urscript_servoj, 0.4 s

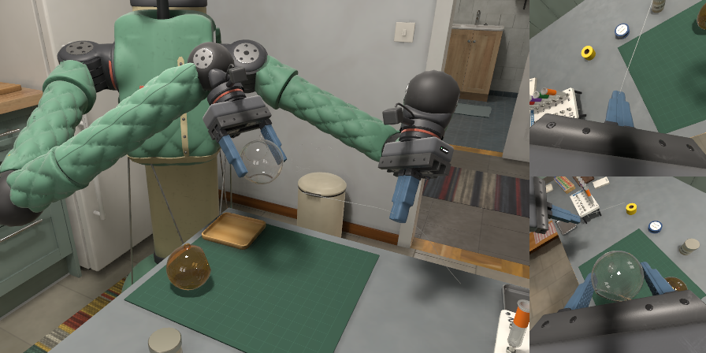R joints 69 6 -57 108 -141 94 45, 728 243 1013, 59 40 -70, 56 -83 0, 78. L joints 48 53 -22 100 -106 85 -47, 848 454 967, 52 -36 -78, -85 -36 -40, 0. Torso joints 512. Camera 1410 183 1303, -90 9 -42, 10 100 0
servoj([1.2014, 0.1084, -0.9990, 1.8936, -2.4586, 1.6433, 0.7860]) # right
rq_move(73) # right
servoj([0.8455, 0.9336, -0.3856, 1.7414, -1.8446, 1.4840, -0.8230]) # left
rq_move(255) # left
set_torso([0.512])

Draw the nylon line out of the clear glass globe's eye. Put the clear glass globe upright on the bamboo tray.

servoj([1.1046, 0.1995, -1.0532, 2.0973, -2.4801, 1.6496, 0.8352]) # right
rq_move(87) # right
servoj([0.7965, 0.8795, -0.4401, 1.7835, -1.9284, 1.4191, -0.7638]) # left
